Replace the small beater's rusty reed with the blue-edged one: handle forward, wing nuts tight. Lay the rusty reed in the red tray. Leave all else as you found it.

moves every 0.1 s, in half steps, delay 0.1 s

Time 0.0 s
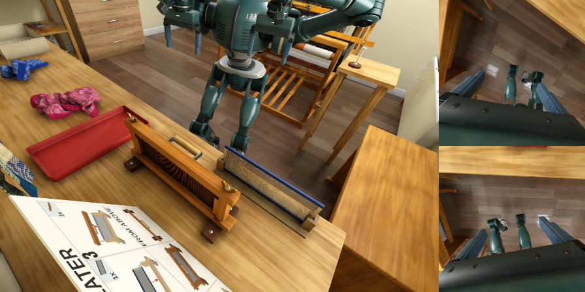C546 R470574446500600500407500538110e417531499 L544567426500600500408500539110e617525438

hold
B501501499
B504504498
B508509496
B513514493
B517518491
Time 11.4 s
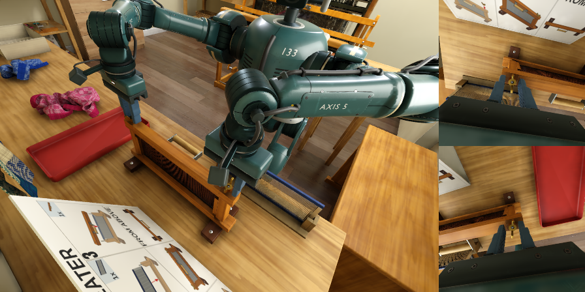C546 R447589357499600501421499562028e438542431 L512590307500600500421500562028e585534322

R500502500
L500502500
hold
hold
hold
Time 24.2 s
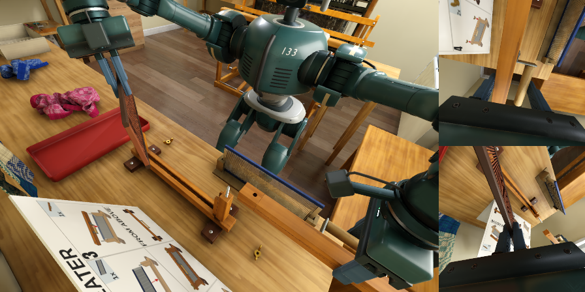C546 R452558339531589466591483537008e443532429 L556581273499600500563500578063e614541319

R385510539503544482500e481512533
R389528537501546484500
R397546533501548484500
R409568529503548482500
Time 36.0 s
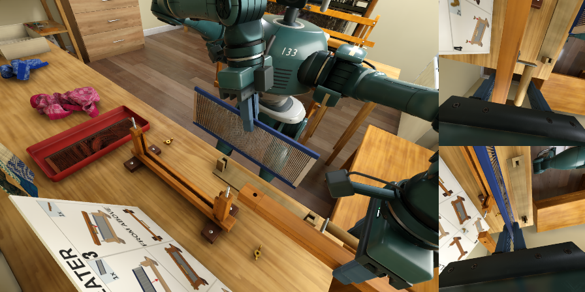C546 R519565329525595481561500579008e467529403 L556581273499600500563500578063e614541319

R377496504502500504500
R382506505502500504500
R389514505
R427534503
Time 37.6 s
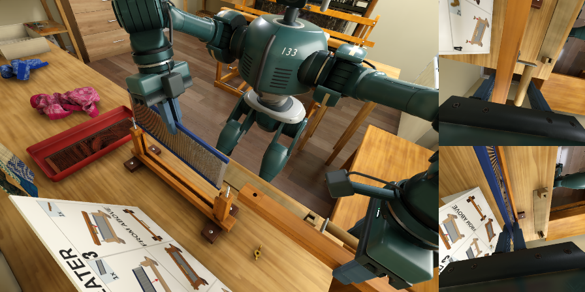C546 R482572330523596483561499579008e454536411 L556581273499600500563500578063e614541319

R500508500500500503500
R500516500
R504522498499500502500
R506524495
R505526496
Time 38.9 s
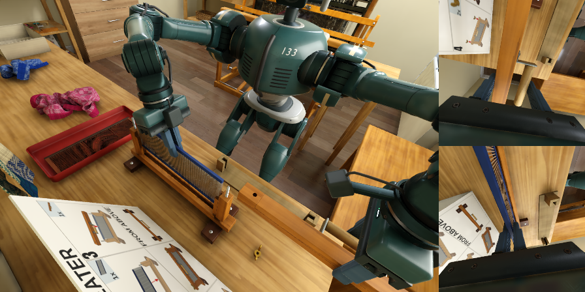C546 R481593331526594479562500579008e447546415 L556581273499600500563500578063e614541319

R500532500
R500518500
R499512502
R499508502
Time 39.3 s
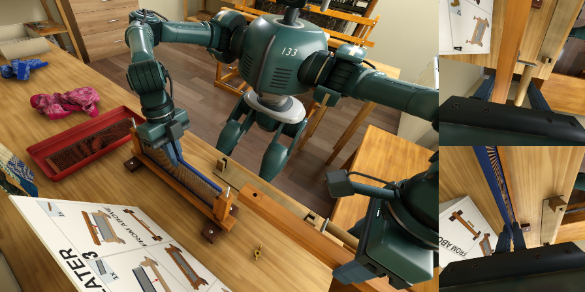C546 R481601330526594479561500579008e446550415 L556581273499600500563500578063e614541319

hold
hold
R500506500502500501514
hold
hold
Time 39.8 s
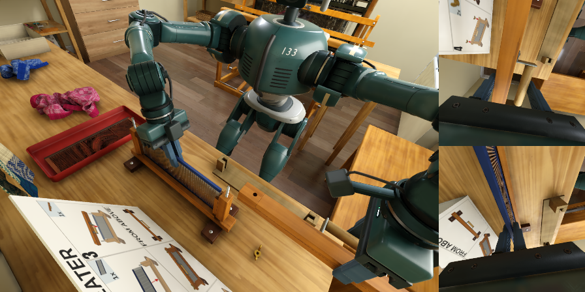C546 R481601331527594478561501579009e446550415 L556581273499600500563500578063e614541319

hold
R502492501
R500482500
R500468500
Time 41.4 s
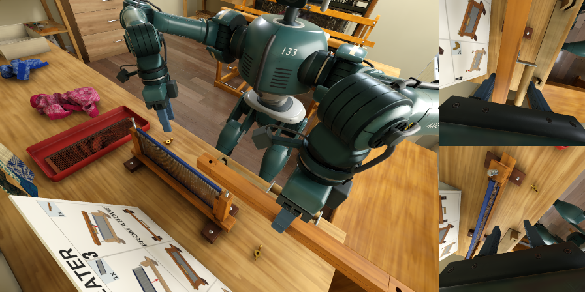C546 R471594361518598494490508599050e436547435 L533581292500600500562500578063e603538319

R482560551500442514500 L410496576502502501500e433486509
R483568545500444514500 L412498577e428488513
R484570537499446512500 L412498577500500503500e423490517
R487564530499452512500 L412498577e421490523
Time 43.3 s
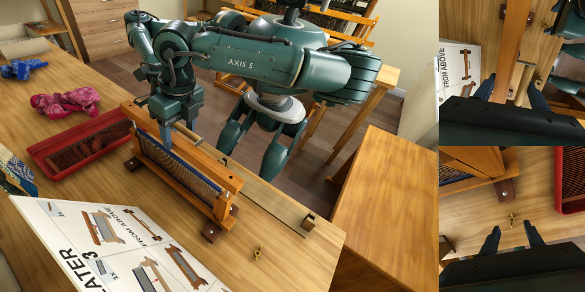C546 R464621379501600499421501562050e431558447 L482586336498600501563500578063e558535333

hold
hold
L498508499
L497516498
L497514500
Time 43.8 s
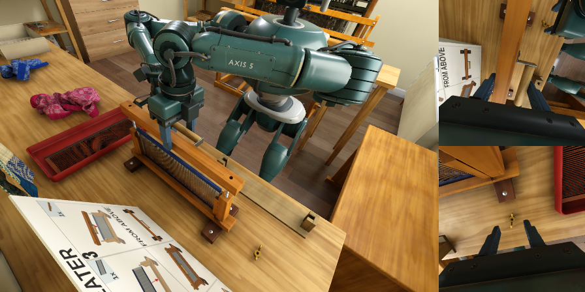C546 R464621379501600499421501562050e431558447 L482586336498600501563500578063e558536332

L500506503
hold
L502502501
L502502501
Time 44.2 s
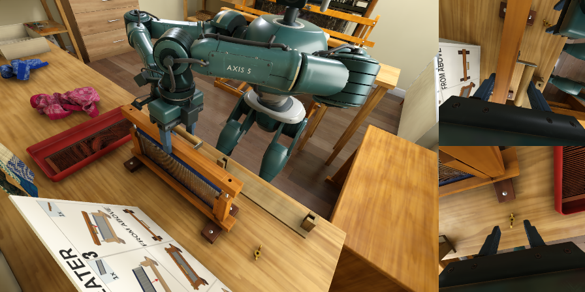C546 R464621379501600499421501562050e431558447 L482588336498600501563500578063e557537332

L501502498
L500502497
L498502499
L499504502
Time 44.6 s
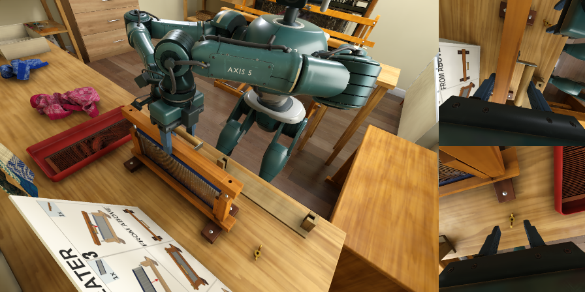C546 R464621379501600499421501562050e431558447 L482589336498600501563500578063e558537332

L500506500
L500504500
hold
hold
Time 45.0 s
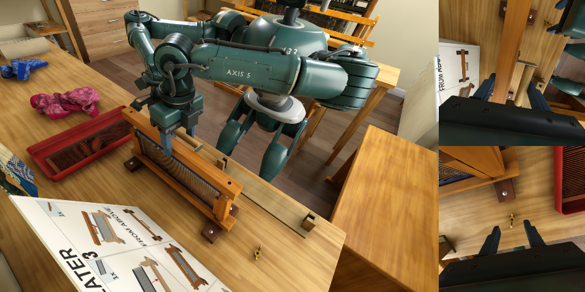C546 R464621379501600499421501562050e431558447 L481590336498600501563500578063e557538332

L500510500
L500522500
L500528500
L500524500
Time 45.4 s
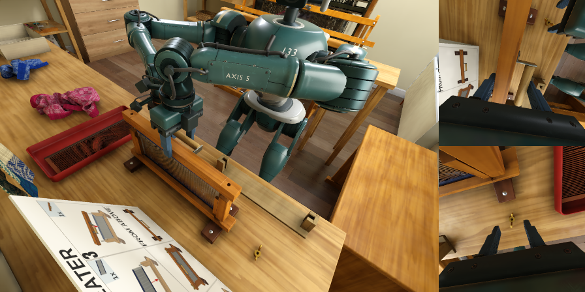C546 R464621379501600499421501562050e431558447 L481593336498600501563500578063e557539331

L500520500
L501516498
hold
L500502500
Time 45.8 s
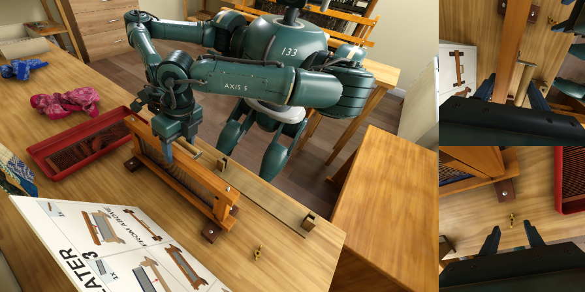C546 R464621379501600499421501562050e431558447 L481598336498600501563500578064e557541330

hold
hold
L500502500500500500513
hold
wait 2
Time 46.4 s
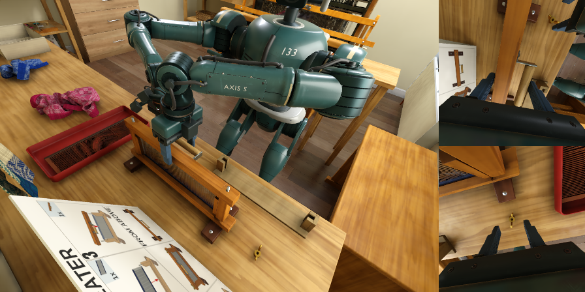C546 R464621379501600499421501562050e431558447 L482598336499600501563500578075e557542330

L500496500
L500488500e500490503
L500476500e501482506
L500466500
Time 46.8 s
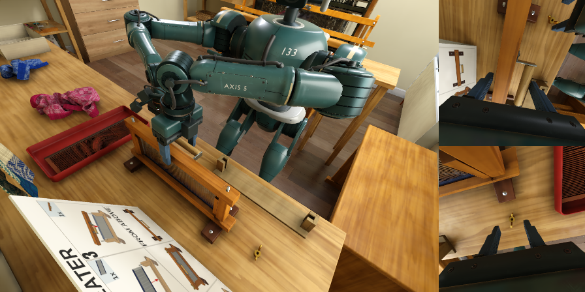C546 R464621379501600499421501562050e431558447 L482597336499600501563500578076e557541331

L510460492500494500474
L528458473500482500500
L552460451500468500500
L570468434500458500500e571478472
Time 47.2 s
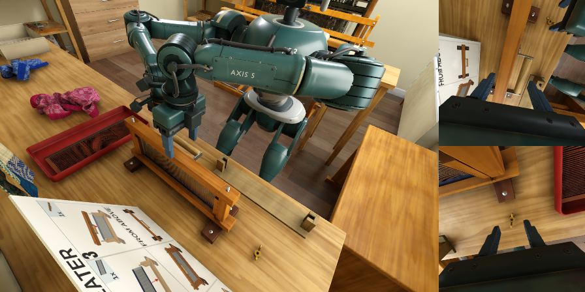C546 R463621379501600499421501562050e431558447 L484589333499600501558500582065e560537330

L584478422501450498500e582482470
L590486417501446498500e584490471
L590494417501446498500e583496475
L590498417501446498500e580502480
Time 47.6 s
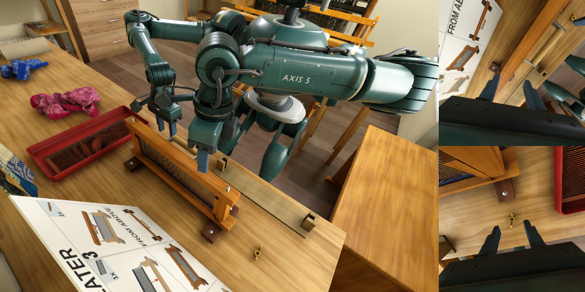C546 R464621379501600499421501562050e431558447 L502583317498600500525500597050e577533324

L589506418500444500500e575506484
L584522422500442500500e568512487
L574544432500440497500
L559570446500440497500
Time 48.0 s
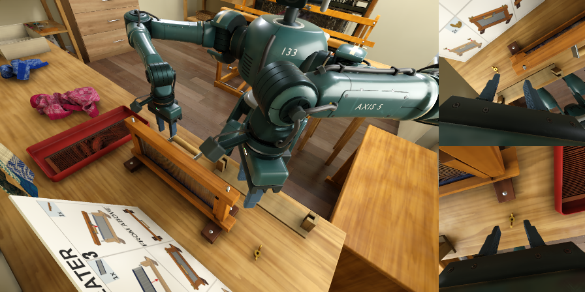C546 R464621379501600499421501562050e431558447 L521585300498600500482500598050e594535320

L543594459500442500500
L529610472500444500500e518538488
L519606479501450498500e504534491
L516592484500458500500e501532491
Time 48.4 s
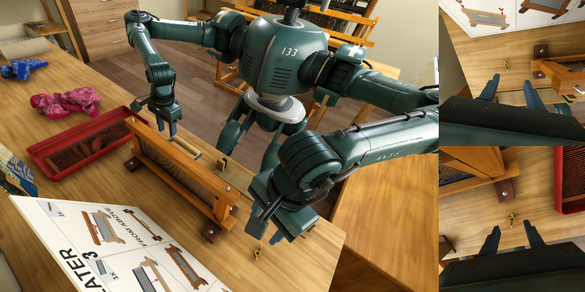C546 R464621379501600499421501562050e431558447 L532605291499600500442500581050e602542318

L512572489500468500500
L507550493500478500500
L503528495498486499500
hold
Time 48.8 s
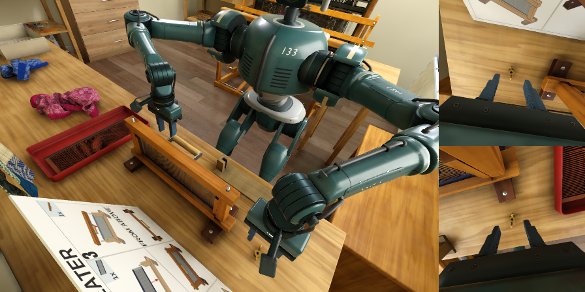C546 R464621379501600499421501562050e431558447 L534621288500600500423500564050e602548316

hold
hold
R500502500502506501490 L500502500500496500490
R500506500502514501500 L500506500502492501500
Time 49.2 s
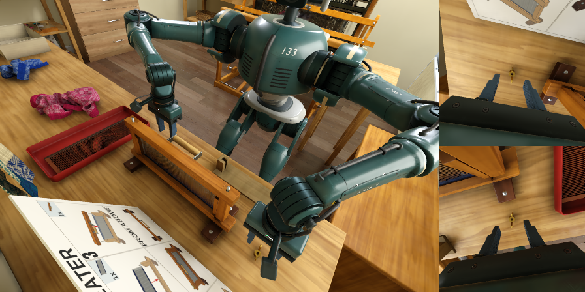C546 R464621379501600499421501562050e431558447 L535622288501600500421501562050e602549316

R498510499500520500500 L498512499502490501500
R498512499500524500500 L498514499499486502488
R500512500502528501500 L499520502499486502500
R500516500502528501488 L500524500500488500500
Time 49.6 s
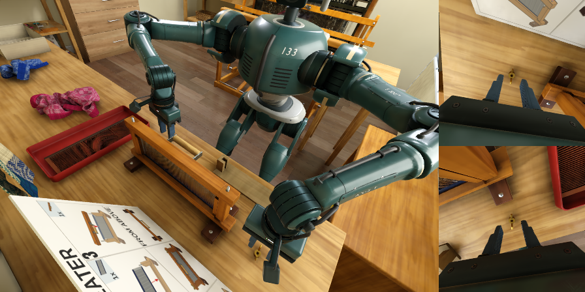C546 R463623378500600500431500572040e431558446 L534624288500600500417500555032e601550316

R500524500500520500500 L500526500500492500500
R500532500500512500500 L500528500500496500500
R500532500 L500526500
R500528500 L500520500
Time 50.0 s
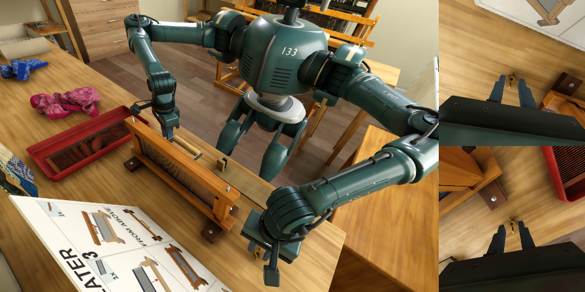C546 R463628378500600501443499582028e431561445 L534630288500600500413500550028e601552315

R500516500 L500510500
R500506500 L500504500
hold
R500500500500500500472 L500500500500500500472
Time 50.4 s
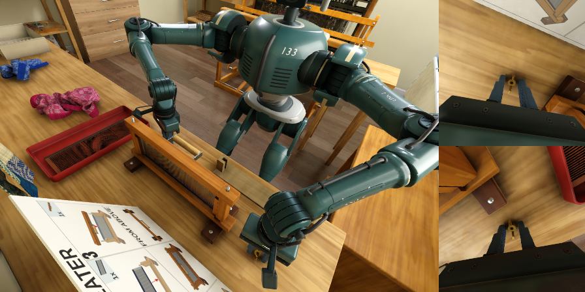C546 R463632378500600501443499582028e431563445 L534633288500600500413500549028e600554315

hold
hold
hold
hold
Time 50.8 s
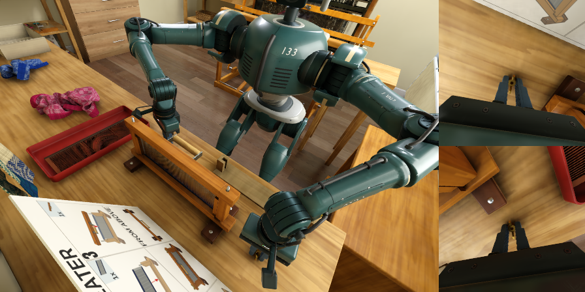C546 R463632378500600501443499582015e431563445 L534633288500600500413500549015e600554315

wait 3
R500492500 L500492500
R500480500 L500480500e503486502
R498458499e500476503 L498458503e500476503
R495438497e500466503 L495438507500502500500e504470505
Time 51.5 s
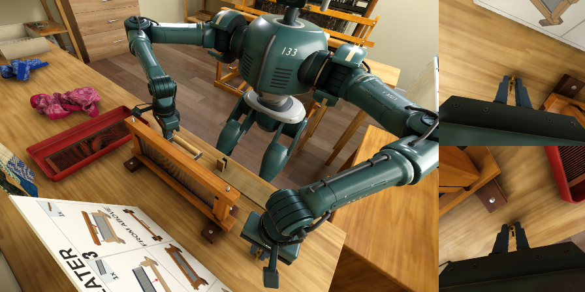C546 R463629378500600501443499582015e431562445 L534630288500600500413500549015e601553315

R493416493500498500500 L490414508500504500500e504462508
R491400489 L489398509500506500500e501458508
R489392485500498500500 L485390511500508500500e498456510
R489392485500496500500 L484390513501506498500e491456513
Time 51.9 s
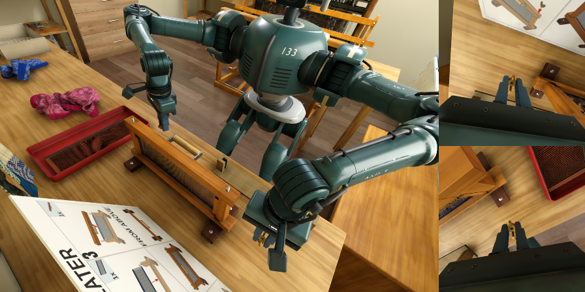C546 R462609376500600500443500582015e432553445 L532610290499600500415500553015e602545317

R489392485500496500500 L484390513501506498500e485456514
R485394482500496500500 L481390516500508500500e482456515
R478398472500496500500 L471396524500508500500e471458517
R468410463502496501500 L456410535500508500500e457462519
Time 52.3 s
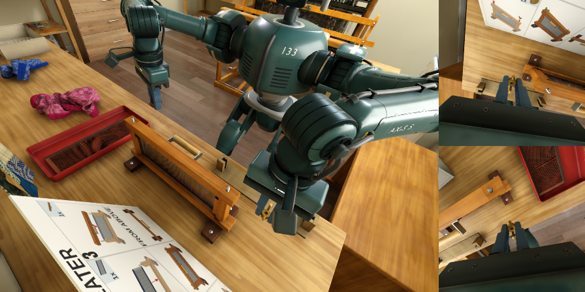C546 R459585373500600500440500580015e434543443 L528586293499600500418500557015e599535320

R453440445502496501500 L437442549500506500500e444472517
R445470432 L427474556500506500500e437480517
R451504441499498502500 L439508545501506498500
R466526462499498502500 L459524530
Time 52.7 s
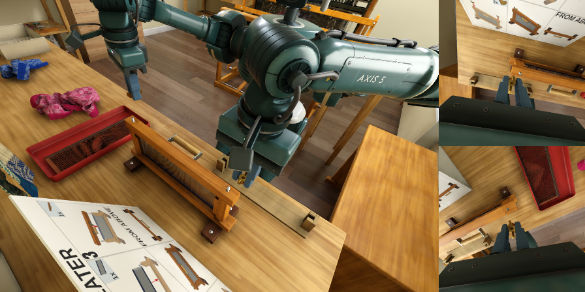C546 R449574360500600501438499578015e439538433 L514575303500600500421500561015e588528324

R482530480 L480526515
R495522494 L492520504
R500512500 L500510500
hold
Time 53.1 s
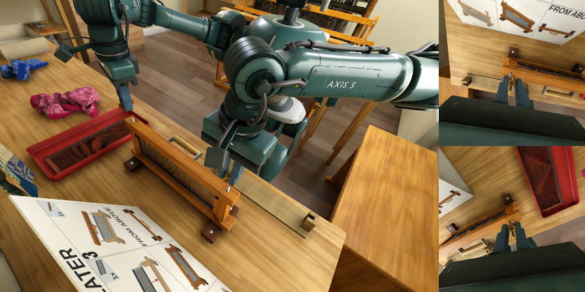C546 R446579357500600501437499578015e440540430 L510580306500600500421500562015e583530324

L500500500
hold
L500500500
hold
R502508501 L502506501
R504520501 L503518502
R506528502 L505528503
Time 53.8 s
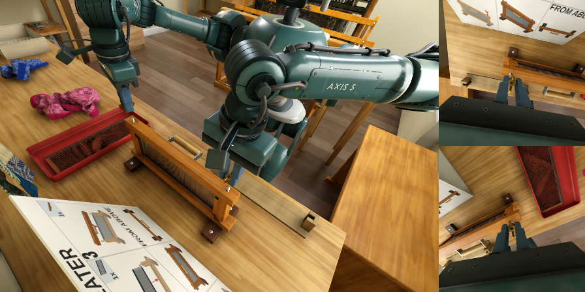C546 R446581357500600500437499578015e439541430 L510582306500600500421500562015e583530324

R507530505 L507530505
R505526503 L505528503
R502522501 L502524501
R500520500 L500520500
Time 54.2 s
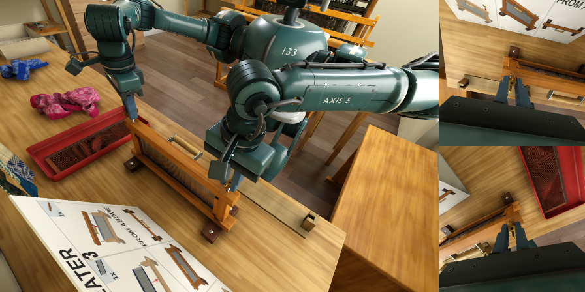C546 R447586357500600500437499578015e438543431 L511588307500600500421500562015e585533322

R500518500 L500516500
R500512500 L500510500
L500504500
hold
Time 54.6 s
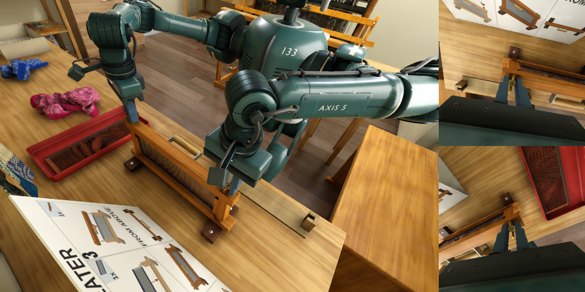C546 R447589357499600500437499578015e438545431 L511590307500600500421500562015e585534322

hold
R500504500500546500500 L500502500500546500500e503500500
R500504500500592500500 L500502500500592500500
R501504498500608500500 L500502500500608500500
R503504500500604500515 L500502500500602500515e502512497
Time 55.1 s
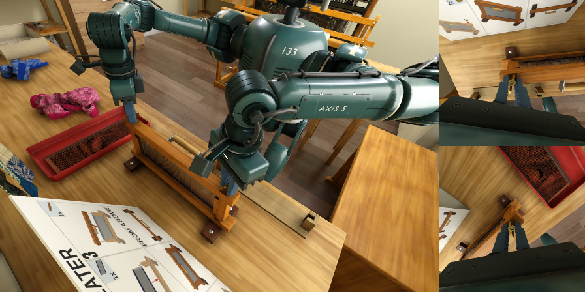C546 R447589357500600501476499597015e438544431 L511590307500600500455500589015e585535321

R502504501500566500500 L500502500500564500500
L500502500500524500500
hold
R498498499499500502520 L501498498500500500520
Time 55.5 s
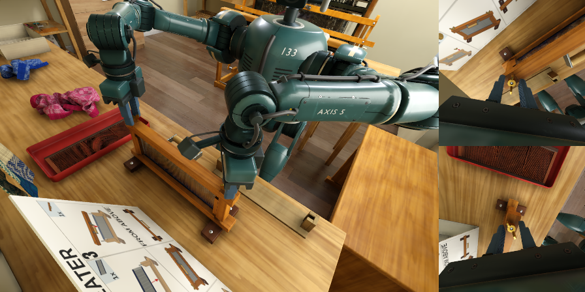C546 R447590357500600501515499599030e438544431 L511591307500600501493499600030e585537321

R498496499 L501496498
R498494503 L496494502500498500500
R484496523498494499500e491494528 L477496518500494500500
R471498541498490499500 L463498535499490502500
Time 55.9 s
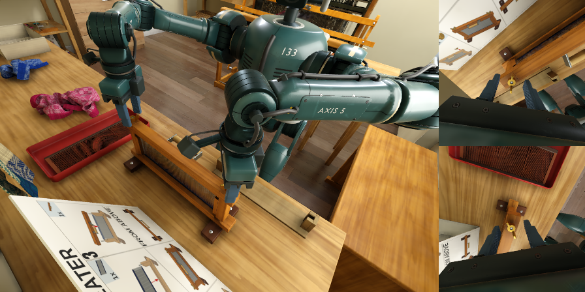C546 R447589358500600500515500599050e438544431 L511590307500600501492499600050e585537321

R477500547500488500500 L467500543499488502500
R496500541500486500500 L485502539500486500500
R517500531500486500500 L508500535500486500500
R533500523500488500500 L526500533500488500500
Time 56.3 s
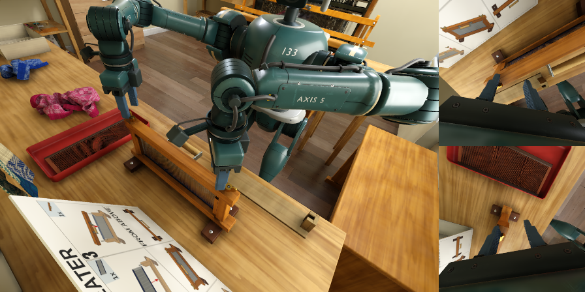C546 R443589367500600499505501600050e435544441 L506590315500600500482500598050e581535322

R545500505503486500500 L540500516503488500500
R544498487503486500500 L544500497503486500500
R529500472501486498500 L532500479500486500500e531494497
R507500466498486499500 L516500467500486500500
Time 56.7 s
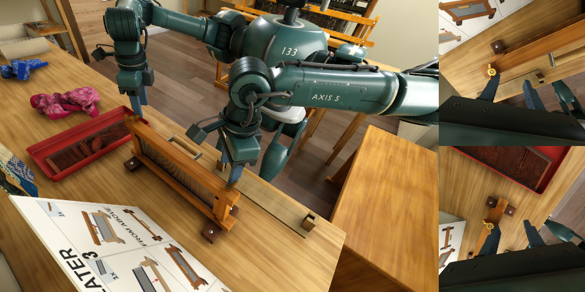C546 R451589367499600500496500600050e435543441 L513590317499600500474500596050e587535321

R484502467498486499500 L493500461501486498500
R465502470500486500500 L474500460498486499500
R450502484500488500500 L452502474497488500500
R447502502500488500500 L449502493500488500500
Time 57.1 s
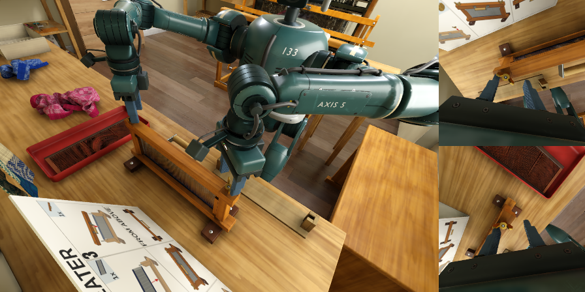C546 R447589361500600500485500599050e436544435 L511590310500600500464500593050e586535321

R461502521499488502500 L459500513500488500500
R480500532499488502500 L476500527499488502500
R504500537500488500500 L496500537499488502500
R523500533502488501500 L514500539500486500500e519484501
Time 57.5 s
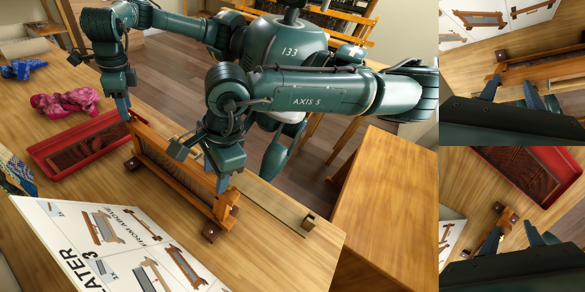C546 R441589365500600499476501597050e435545439 L504591313500600500455500589050e578535323

R541500519502486501500 L534498529500486500500
R543498501500486500500 L542498510500486500500
R534500482501486498500 L537500489501486498500
R517500468501486498500e511492471 L524502473501488498500
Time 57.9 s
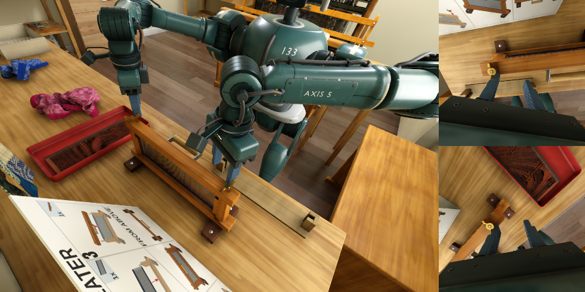C546 R448589368500600500467500594050e434545442 L510590318499600500447500584050e584533322

R495502462500486500500 L505502462500488500500
R478500462500488500500 L488502455500486500500
R456502472500488500500 L463500459499486502500
R448504488498488499500 L452502478500488500500
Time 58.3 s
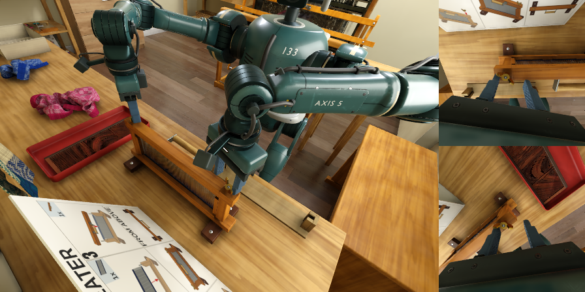C546 R446589361500600501457499590050e436544435 L510591310500600501438499579050e585534322

R457502509497488500500 L458500500500488500500
R473500525499488502500 L467500519500488500500
R493498534500488503500 L484500533499488502500e491486509
R511500540502488501500 L502500543499488502500
